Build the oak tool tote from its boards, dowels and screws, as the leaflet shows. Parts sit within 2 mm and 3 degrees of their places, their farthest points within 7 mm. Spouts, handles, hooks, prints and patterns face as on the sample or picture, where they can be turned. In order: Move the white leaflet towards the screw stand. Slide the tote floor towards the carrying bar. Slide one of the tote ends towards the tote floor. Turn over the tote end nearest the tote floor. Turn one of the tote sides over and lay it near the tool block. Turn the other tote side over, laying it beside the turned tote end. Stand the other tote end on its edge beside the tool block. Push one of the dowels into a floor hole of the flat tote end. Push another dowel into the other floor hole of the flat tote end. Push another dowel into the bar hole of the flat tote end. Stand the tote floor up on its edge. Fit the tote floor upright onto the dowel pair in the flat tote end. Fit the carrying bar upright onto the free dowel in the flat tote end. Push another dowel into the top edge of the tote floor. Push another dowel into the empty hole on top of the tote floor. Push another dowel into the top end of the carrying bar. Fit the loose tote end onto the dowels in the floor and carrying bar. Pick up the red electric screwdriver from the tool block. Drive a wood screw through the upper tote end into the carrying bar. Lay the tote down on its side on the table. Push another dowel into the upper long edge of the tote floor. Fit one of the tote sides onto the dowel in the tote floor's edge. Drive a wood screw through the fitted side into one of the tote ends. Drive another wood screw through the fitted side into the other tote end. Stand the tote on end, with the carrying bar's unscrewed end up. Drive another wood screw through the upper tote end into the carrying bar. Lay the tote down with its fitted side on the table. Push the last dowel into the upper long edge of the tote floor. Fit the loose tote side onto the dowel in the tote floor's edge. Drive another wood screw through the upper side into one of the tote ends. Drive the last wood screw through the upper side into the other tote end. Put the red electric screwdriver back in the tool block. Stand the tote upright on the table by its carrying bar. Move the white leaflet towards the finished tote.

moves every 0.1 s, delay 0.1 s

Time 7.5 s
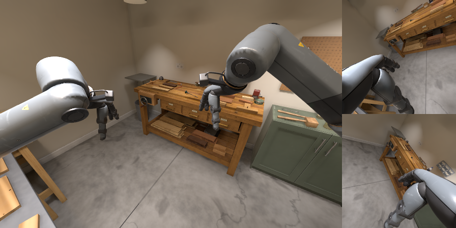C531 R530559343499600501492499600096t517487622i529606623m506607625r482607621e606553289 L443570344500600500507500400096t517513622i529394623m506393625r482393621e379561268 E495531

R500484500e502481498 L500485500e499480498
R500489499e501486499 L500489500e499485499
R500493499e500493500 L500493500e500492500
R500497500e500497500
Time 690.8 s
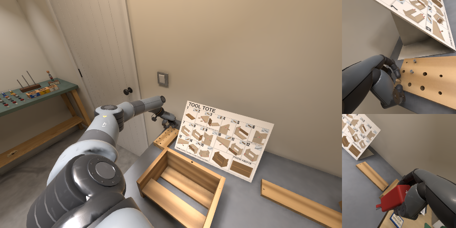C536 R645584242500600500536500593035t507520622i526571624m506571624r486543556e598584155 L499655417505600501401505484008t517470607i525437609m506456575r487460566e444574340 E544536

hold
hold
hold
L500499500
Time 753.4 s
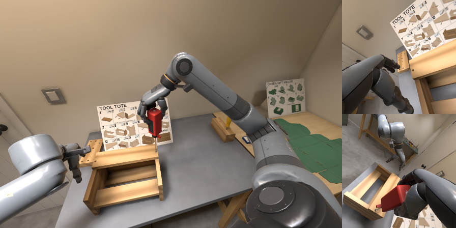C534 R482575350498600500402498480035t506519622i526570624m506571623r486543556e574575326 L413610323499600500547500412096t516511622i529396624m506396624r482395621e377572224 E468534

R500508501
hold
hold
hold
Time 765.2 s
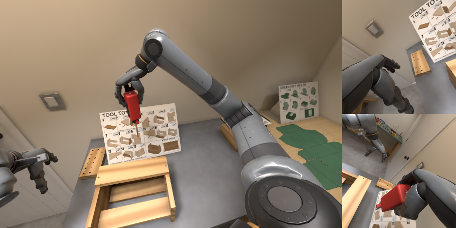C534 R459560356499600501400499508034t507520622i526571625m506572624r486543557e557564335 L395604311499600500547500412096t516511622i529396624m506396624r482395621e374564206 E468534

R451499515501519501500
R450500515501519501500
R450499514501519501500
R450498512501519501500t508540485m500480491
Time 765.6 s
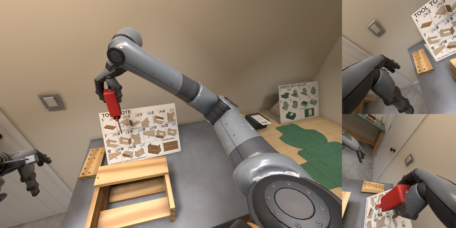C534 R438560362499600502406499535034t507520622i526571625m506572624r486543557e539560337 L392603309499600499547500412096t516511622i529396624m506396624r482395621e374562201 E468534

R451498511501519501500 L500499498
R451498512501519501500
R451499514501519501500
R452505514502518501500
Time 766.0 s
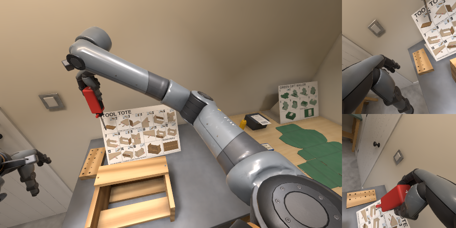C534 R417560368500600502419498559034t507520622i526571625m506572624r486543556e519555334 L392603310499600499547500412096t516511622i529396624m506396624r482395621e374562202 E468534

R456514512502517501500
R467529508501513501500
R481542505501508501500
R492551504501504501500
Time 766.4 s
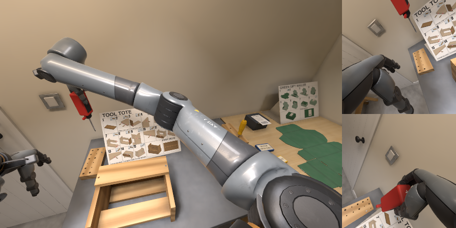C534 R401569372500600503434498575034t507520622i526571625m506572624r486543556e500551326 L392603310499600499547500412096t516511622i529396624m506396624r482395621e375562202 E468534

R498552502e507526503
R499551501e508523503
R499548500500501500500
R498540499
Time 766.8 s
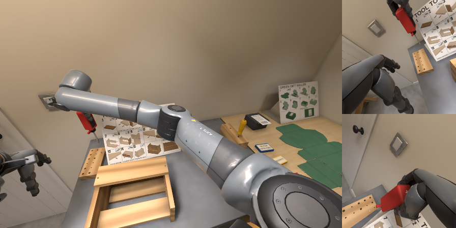C534 R399591373499600504436497576034t507520622i526571625m506572624r486543556e500561326 L392603309499600499547500412096t516511622i529396624m506396624r482395621e374562201 E468534

R499528499
R500514499
hold
hold
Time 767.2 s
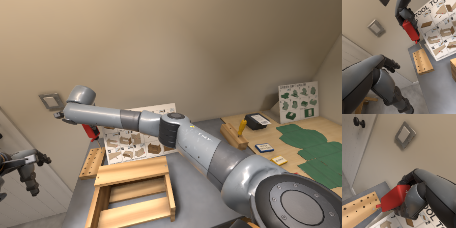C534 R398602373500600504436497577034t507520622i526571625m506572624r486543556e501568325 L392603309499600499547500412096t516511622i529396624m506396624r482395621e374562201 E468534

hold
hold
hold
hold
hold
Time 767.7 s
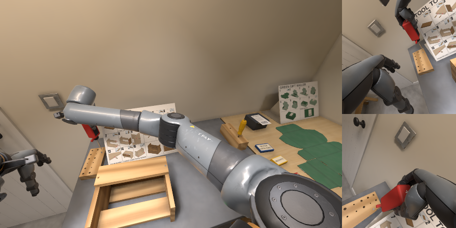C534 R398602373500600504436497577034t507520622i526571625m506572624r486543556e501568325 L392603309499600499547500412096t516511622i529396624m506396624r482395621e374562201 E468534

R500498500
R500498500
hold
hold
R498502501499500501500
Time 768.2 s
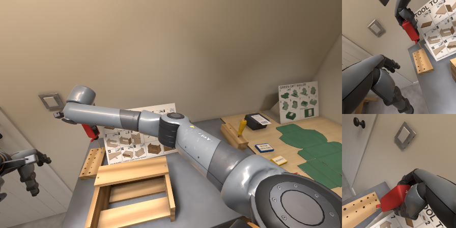C534 R398602373500600504436497577034t507520622i526571625m506572624r486543556e501568325 L392603310499600499547500412096t516511622i529396624m506396624r482395621e374562202 E468534

R496506502498501502500
hold
R499500500
hold
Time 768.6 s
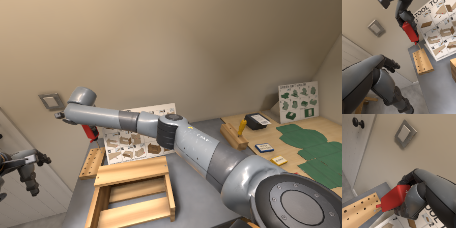C534 R397604374498600502437497577034t507520622i526571625m506572624r486543556e499568324 L392603309499600499547500412096t516511622i529396624m506396624r482395621e374562201 E468534

hold
R501502499
R501505498
R501506498
R501505499
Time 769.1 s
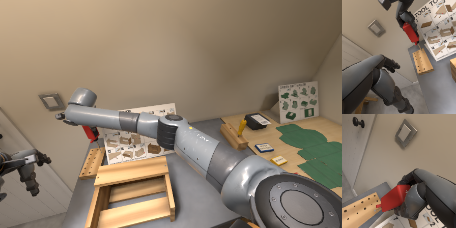C534 R397605374498600502437497577034t507520622i526571625m506572624r486543556e500569324 L392603310499600499547500412096t516511622i529396624m506396624r482395621e374562202 E468534

R501505500
R500504500
R500502500
hold
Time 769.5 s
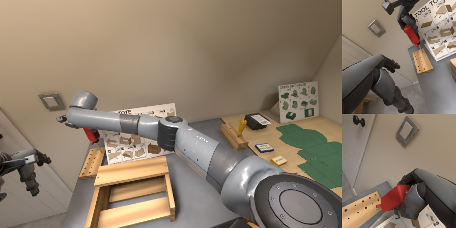C534 R397608374498600502437497577034t507520622i526571625m506572624r486543556e500570324 L392603309499600499547500412096t516511622i529396624m506396624r482395621e374562201 E468534

hold
R501499499
hold
hold
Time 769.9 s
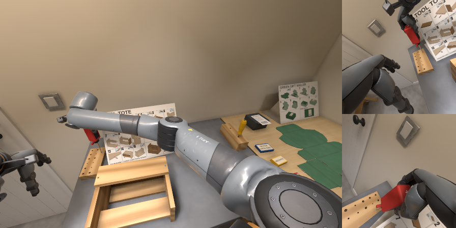C534 R397608374498600502437497577034t506520622i526571625m506572624r486543556e500570324 L392603309499600499547500412096t516511622i529396624m506396624r482395621e374562201 E468534

hold
hold
hold
hold
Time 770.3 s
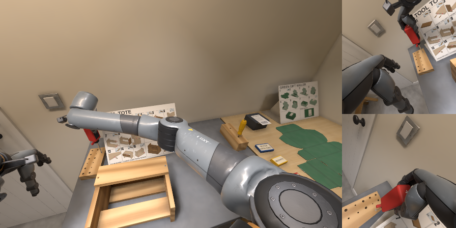C534 R397608374498600502437497577034t506520622i526571625m506572624r486543556e500571324 L392603309499600499547500412096t516511622i529396624m506396624r482395621e374562201 E468534

hold
R501495499499499499500t508540486m500479490
R500491499
R500487500
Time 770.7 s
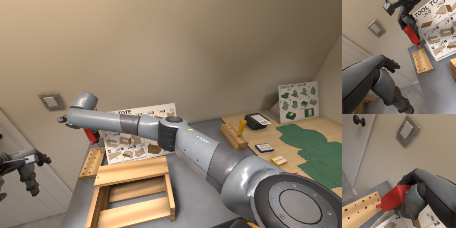C534 R397608374498600502436498577034t506520622i526571625m506572624r486543556e500570324 L392603309499600499547500412096t516511622i529396624m506396624r482395621e374562201 E468534

R501485499
R501485500
R500485500
R500485499
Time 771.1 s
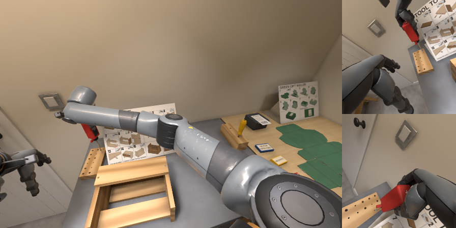C534 R397603374499600501436498577034t506520622i526571624m506571624r486543556e499568324 L392603310499600499547500412096t516511622i529396624m506396624r482395621e374562202 E468534

R500485499
hold
R501496500
hold
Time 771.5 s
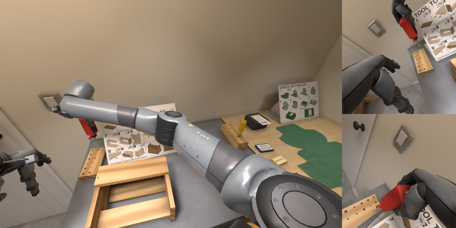C534 R397598374499600501436498577034t506520622i526571624m506571624r486543556e499565324 L392603310499600499547500412096t516511622i529396624m506396624r482395621e374562202 E468534

hold
R501485497
R503472494500499500500
R505462490500497500500
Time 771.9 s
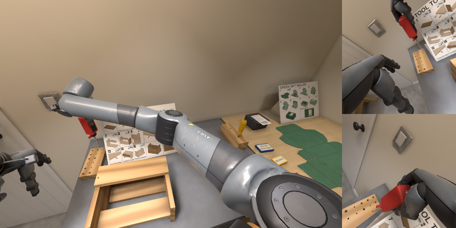C534 R397594373499600501436498577034t506520622i526571624m506571624r486543556e499565324 L392603309499600499547500412096t516511622i529396624m506396624r482395621e374562201 E468534

R508461487500496500500e510485507
R507459486500496500500
R507460487500497500500
R507460486500496500500
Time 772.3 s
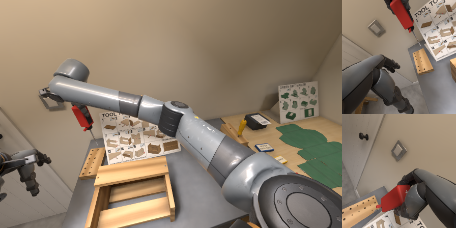C534 R400578368499600501432498573034t506520622i526571624m506571624r486543556e502559327 L392603310499600499547500412096t516511622i529396624m506396624r482395621e374562201 E468534

R507460486500496500500
R508462483500496500500
R510464480500495500500e507485503
R513471474499493500500e512490506 Le499495499
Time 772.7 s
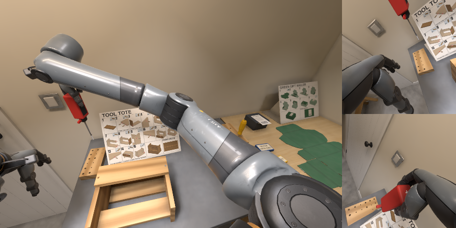C534 R403562361498600502428498569034t506520622i526571624m506571624r486543556e504553328 L392603310499600499547500412096t516511622i529396624m506396624r482395621e374562202 E468534

R516477470499491500500
R518487466499490500500
R519494464500490500500
R519499463500489499500
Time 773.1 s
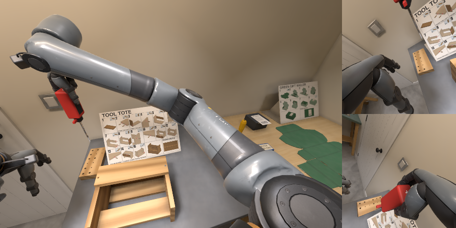C534 R410554348498600501419497559034t506520622i526571624m506571624r486543556e510551331 L392603310499600499547500412096t516511622i529396624m506396624r482395621e374560201 E468534

R519501462499489499500
R518505462499490500500
R518509464499490500500
R517514465499490499500t510541486e516513504
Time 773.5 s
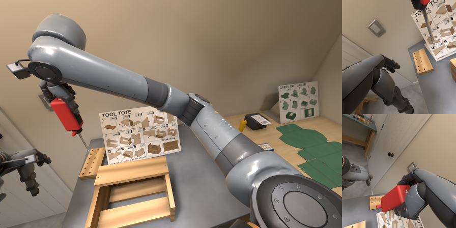C534 R418556333497600501411497546034t506520622i526571624m506571624r486543556e517556334 L392603310499600499547500412096t516511622i529396624m506396624r482395621e374560201 E468534

R516517468499491499500
R514518472499492500500
R511515478499494500500
R506508488
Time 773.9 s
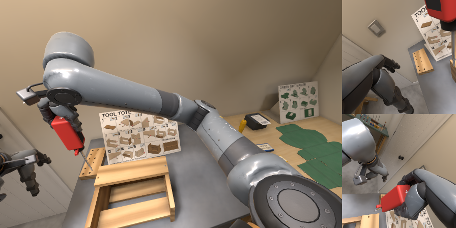C534 R424563320498600500406498534034t506520622i526571624m506571624r486543556e522563335 L392603310499600499547500412096t516511622i529396624m506396624r482395621e374561201 E468534

hold
R500499499500499500500
hold
hold
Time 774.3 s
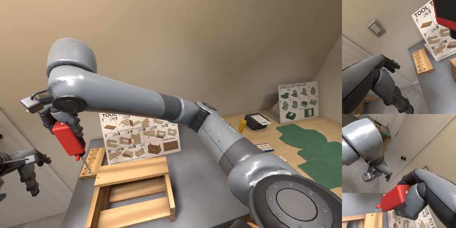C534 R425565318498600500405498532034t506520622i526571624m506571624r486543556e524564335 L392603309499600499547500412096t516511622i529396624m506396624r482395621e374561201 E468534

R507500501
R513502502499500500500
R511502501
hold
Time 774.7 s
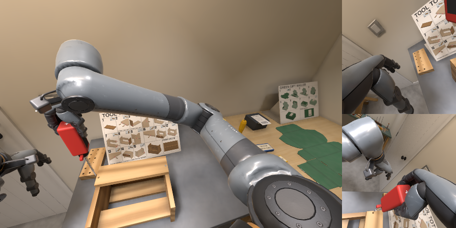C534 R428566318498600499405498532034t506520622i526571624m506571624r486543556e526566336 L392603310499600499547500412096t516511622i529396624m506396624r482395621e374561202 E468534

hold
hold
hold
hold
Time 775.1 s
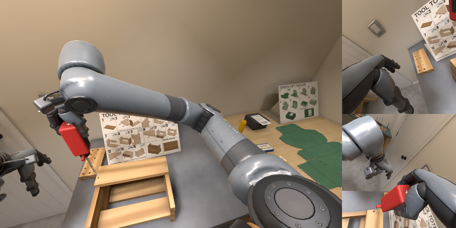C534 R429566318498600499405498532034t506520622i526571624m506571624r486543556e527566336 L392603310499600499547500412096t516511622i529396624m506396624r482395621e374561201 E468534

R500500502
R498502504
hold
hold
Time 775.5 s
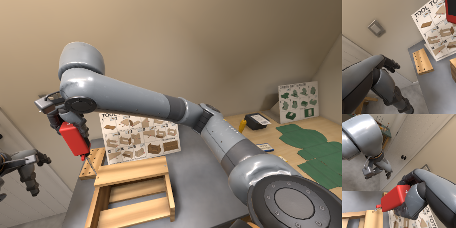C534 R428566319498600499405498532034t506520622i526571624m506571624r486543556e527566335 L392603309499600499547500412096t516511622i529396624m506396624r482395621e374561201 E468534

hold
R501499499
hold
R502501498
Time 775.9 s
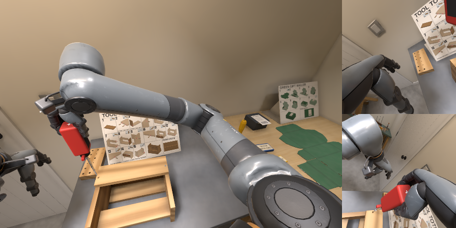C534 R428567319498600499405498532034t506520622i526571624m506571624r486543556e527566335 L392603310499600499547500412096t516511622i529396624m506396624r482395621e374561201 E468534

R503504497
R503506498
R502506499
hold
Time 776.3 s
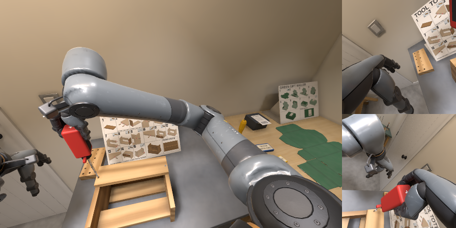C534 R429569319498600499405498532034t506520622i526571624m506571624r486543556e528568335 L392603310499600499547500412096t516511622i529396624m506396624r482395621e374561201 E468534

hold
R500499500
hold
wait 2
R500502499
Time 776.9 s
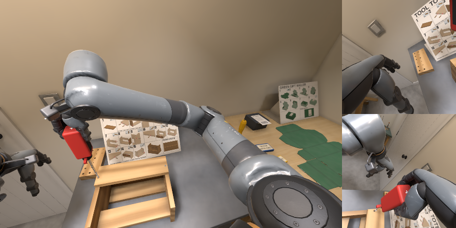C534 R429570319498600499405498532034t506520622i526571624m506571624r486543556e528568335 L392603309499600499547500412096t516511622i529396624m506396624r482395621e374561201 E468534

R500506499
R500508499
R500508500
R500507500
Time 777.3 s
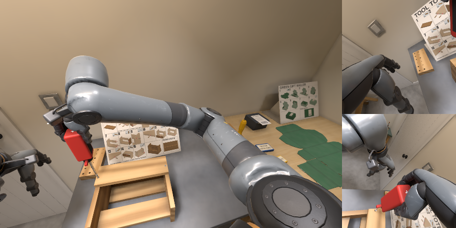C534 R429573319498600499405498532034t506520622i526571624m506571624r486543556e529570335 L392603310499600499547500412096t516511622i529396624m506396624r482395621e374561201 E468534

R500507500
R501505499
R501504499
hold
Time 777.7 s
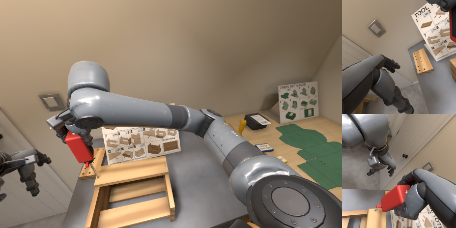C534 R429574319497600500405497532034t506520622i526571624m506571624r486543556e529571335 L392603310499600499547500412096t516511622i529396624m506396624r482395621e374561202 E468534

hold
hold
R500505501
hold
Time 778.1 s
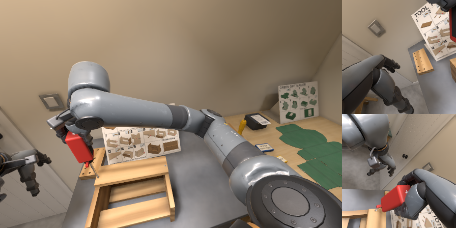C534 R428574319497600500405497532034t506520622i526571624m506571624r486543556e530571335 L392603310499600499547500412096t516511622i529396624m506396624r482395621e374561202 E468534

hold
R500505500t511541486m500479490
hold
hold
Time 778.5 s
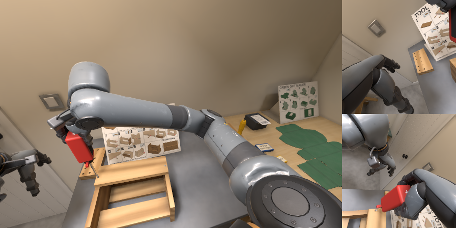C534 R428574319497600500405497532034t506520622i526571624m506571623r486543556e530571335 L392603310499600499547500412096t516511622i529396624m506396624r482395621e374561202 E468534

R500506500
hold
hold
hold
